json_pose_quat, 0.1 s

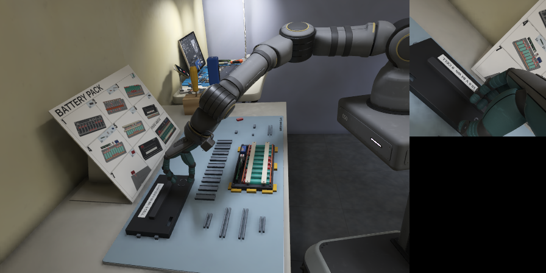R 652 105 66, 1 6 -100, 96 -29 0, 28, tips 13 19 104, 18 59 105, 3 60 105. Base. Camera 581 723 481, 0 -89 -45, -99 6 -12
{"arm": {"position": [0.652, 0.105, 0.066], "rotation": [0.019, -0.803, -0.595, -0.023], "gripper": 0.028, "thumb": [0.013, 0.019, 0.104], "index": [0.018, 0.059, 0.105], "middle": [0.003, 0.060, 0.105]}, "base": [0.000, 0.000, 0.000]}

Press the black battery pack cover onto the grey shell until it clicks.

{"arm": {"position": [0.697, 0.120, 0.066], "rotation": [0.004, -0.801, -0.599, -0.007], "gripper": 0.024, "thumb": [0.013, 0.023, 0.104], "index": [0.018, 0.056, 0.105], "middle": [0.003, 0.059, 0.105]}}
